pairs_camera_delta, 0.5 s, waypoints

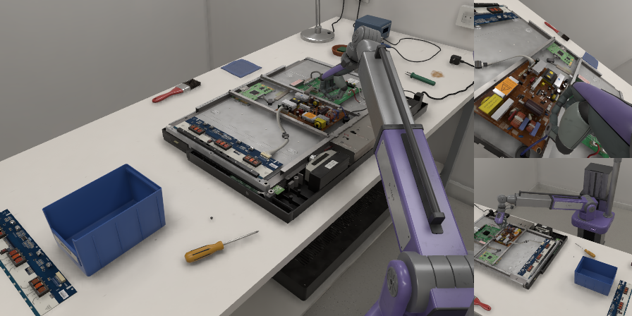R 312 -188 1415, 9 91 40, -69 -23 68, 0, tips 18 40 103, 20 53 102, 7 33 70, -8 29 65, -17 31 57. Camera 1596, -2 -80 -59

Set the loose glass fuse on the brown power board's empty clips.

position x=+0 y=+9 z=+7 rotation rx=+0.2 ry=+0.1 rz=-0.1 thumb thumb_x=+1 thumb_y=+3 thumb_z=-2 index index_x=+1 index_y=-3 index_z=-2 middle middle_x=+0 middle_y=+0 middle_z=+1 ring ring_x=+0 ring_y=+0 ring_z=-1 little little_x=+1 little_y=+0 little_z=+1
